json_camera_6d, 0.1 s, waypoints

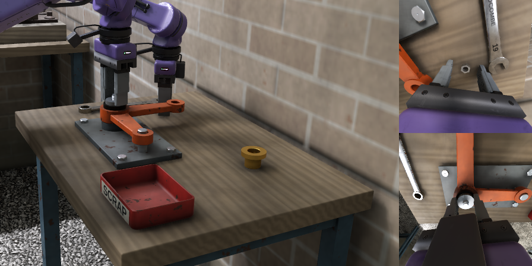R -184 -79 1220, -5 93 36, 63 30 -71, 38. L -86 -66 1389, -5 93 35, 1 -35 94, 58. Base. Camera 450, 5 -93 -35
{"right": {"position": [-0.184, -0.079, 1.220], "rotation": [0.772, -0.191, 0.606, 0.634, 0.304, -0.711], "gripper": 0.038}, "left": {"position": [-0.086, -0.066, 1.389], "rotation": [-0.999, -0.047, -0.009, 0.008, -0.352, 0.936], "gripper": 0.058}, "base": [0.000, 0.000, 0.000]}

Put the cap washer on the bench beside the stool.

{"right": {"position": [-0.183, -0.093, 1.215], "rotation": [0.772, -0.192, 0.606, 0.634, 0.304, -0.711], "gripper": 0.000}, "left": {"position": [-0.085, -0.084, 1.382], "rotation": [-0.982, -0.108, 0.152, 0.180, -0.338, 0.924], "gripper": 0.058}, "base": [0.001, 0.000, 0.000]}
